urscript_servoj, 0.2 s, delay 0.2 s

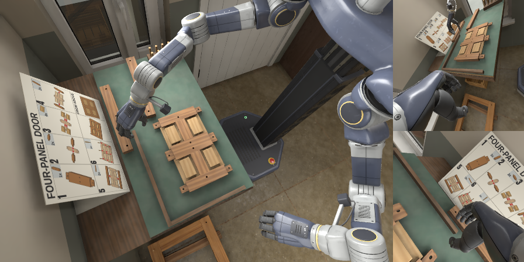R joints 20 71 -68 58 54 -63 13, 673 -96 86, -4 -1 -100, 93 35 -5, 47, tips 15 16 124, 21 78 125, 4 78 125, -12 78 122, -28 80 110. L joints 86 53 -53 100 82 -101 -44, 388 386 143, -1 0 -100, -71 70 1, 46, tips 15 -16 124, 21 -77 126, 4 -77 126, -13 -78 122, -28 -80 109. Torso joints 540. Base. Camera 657 256 825, -23 -32 -92, -90 42 8
servoj([0.3430, 1.2312, -1.1856, 1.0043, 0.9497, -1.1025, 0.2267]) # right
rq_move(130) # right
set_thumb([0.015, 0.016, 0.124]) # right
set_index([0.021, 0.078, 0.125]) # right
set_middle([0.004, 0.078, 0.125]) # right
set_ring([-0.012, 0.078, 0.122]) # right
set_little([-0.028, 0.080, 0.110]) # right
servoj([1.5005, 0.9204, -0.9262, 1.7412, 1.4237, -1.7631, -0.7696]) # left
rq_move(133) # left
set_thumb([0.015, -0.016, 0.124]) # left
set_index([0.021, -0.077, 0.126]) # left
set_middle([0.004, -0.077, 0.126]) # left
set_ring([-0.013, -0.078, 0.122]) # left
set_little([-0.028, -0.080, 0.109]) # left
set_torso([0.540])
set_base([0.000, 0.000, 0.0000])

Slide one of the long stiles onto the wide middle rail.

servoj([0.3145, 1.2598, -1.1896, 0.7756, 0.8498, -0.9974, 0.4015]) # right
set_index([0.021, 0.077, 0.125]) # right
set_middle([0.004, 0.077, 0.126]) # right
set_ring([-0.012, 0.079, 0.122]) # right
set_little([-0.028, 0.080, 0.109]) # right
servoj([1.5020, 0.9176, -0.9281, 1.7415, 1.4216, -1.7621, -0.7719]) # left
set_index([0.021, -0.078, 0.126]) # left
set_ring([-0.013, -0.079, 0.122]) # left
set_little([-0.028, -0.079, 0.109]) # left
set_torso([0.542])
set_base([0.000, 0.000, 0.0002])
